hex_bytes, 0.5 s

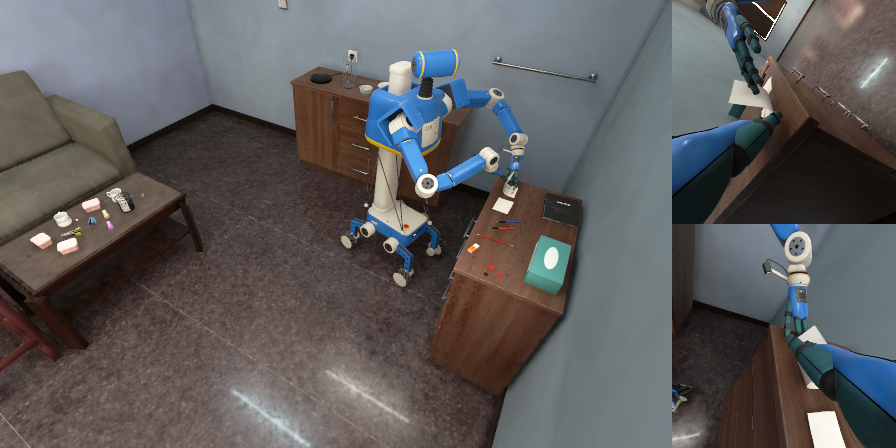R 791 1103 1507, -11 99 4, 93 9 35, 30, tips 55 104 74, 27 144 96, 5 154 102. L 995 1168 1635, 21 96 -17, 36 8 93, 30, tips 55 -104 75, 27 -144 96, 4 -153 102. Base. Camera 1427, 0 68 74, 100 -1 0

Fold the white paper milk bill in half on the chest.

6318B37AC9818905F3B1C800800800800800800800800800800800800800800800D7B800800800800800800800800800800800800
